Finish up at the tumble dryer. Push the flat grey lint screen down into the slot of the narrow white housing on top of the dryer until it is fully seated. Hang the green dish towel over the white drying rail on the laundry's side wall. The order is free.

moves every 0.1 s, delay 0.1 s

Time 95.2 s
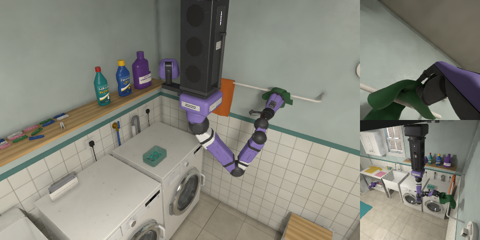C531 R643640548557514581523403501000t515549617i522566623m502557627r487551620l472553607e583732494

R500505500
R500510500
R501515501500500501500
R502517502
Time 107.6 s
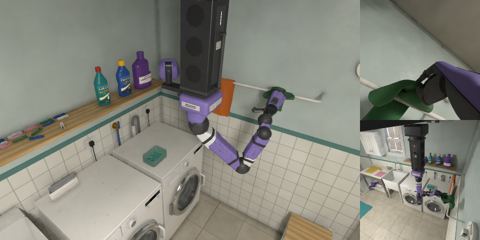C531 R646640552555521581523403510000t516549617i522566623m502556626r487551620l472553607e590725494

R498507498501500501500
hold
hold
hold
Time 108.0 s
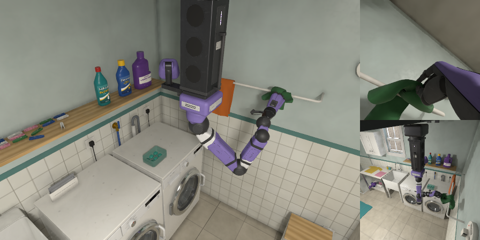C531 R645642551555521581524403509000t516549617i522566623m502556626r487551620l472553607e586729494

hold
hold
hold
hold
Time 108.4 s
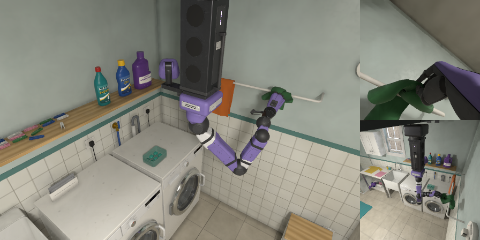C531 R645642551555521581524403509000t516549617i522566623m502556626r487551620l472553607e587729494

hold
hold
hold
hold
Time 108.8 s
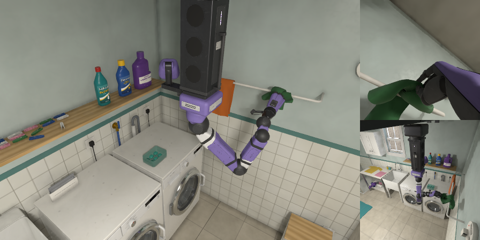C531 R645642551555521581524403509000t516549617i522566623m502556626r487551620l472553607e587729494

hold
hold
hold
hold
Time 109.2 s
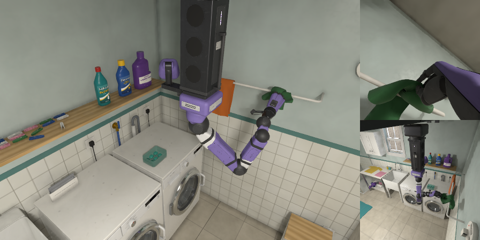C531 R645642551555521581524403509000t516549617i522566623m502556626r487551620l472553607e587729494

hold
hold
hold
R501503500
R501507500501501500500
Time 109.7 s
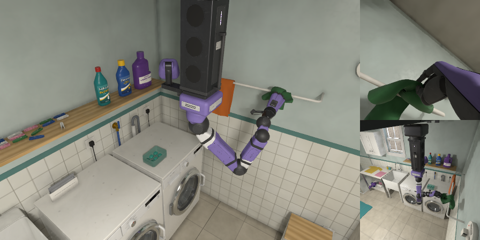C531 R645642551555521581524403509000t516549617i522566623m502556626r487551620l472553607e587729494

R501510501
R501512503501501500500
R502512503501501499500
R503512503
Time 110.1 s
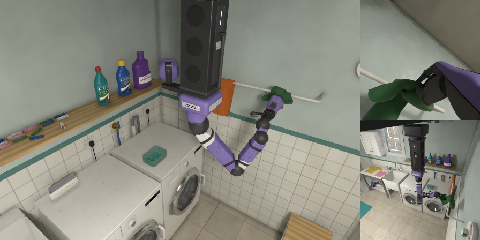C531 R646646552556520580524403507000t516549617i522566623m502556626r487551620l472553607e583732496

R503511504501500499500
R503511505
R504511506501499499500
R505510505
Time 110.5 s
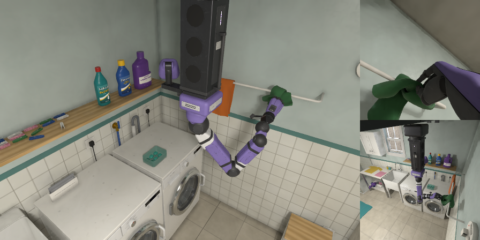C531 R647651554557518580522403506000t516549617i522566623m502556626r487551620l472553607e578736498

R503508504501500500500
R502506503501500500500
hold
hold
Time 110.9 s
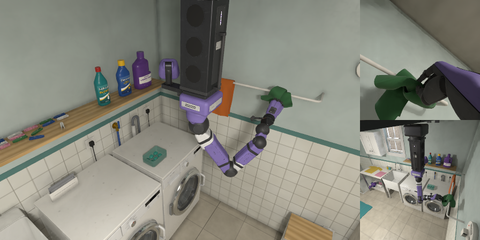C531 R648654555556516581521402505000t516549617i522566623m502556626r487551620l472553607e575738500

hold
hold
hold
hold
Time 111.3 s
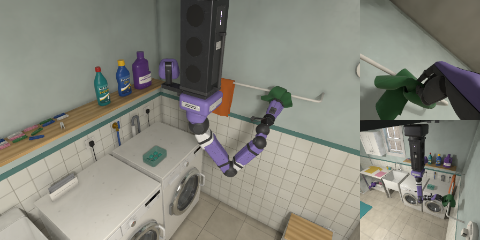C531 R648654555556516581521402505000t516549617i522566623m502556626r487551620l472553607e575738500

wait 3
Rt505527481i498478493m504478489
Rt503512492i498489497m502493495r500509501l498508501
Rt500483504i498507501m501513498r499523502l498522501
Rt499463505i498517500m501525497r499529500l500527499
Rt498458505i499519500m502530498r501521499l502523497
Rt499474501i500513499m502516498r502509498
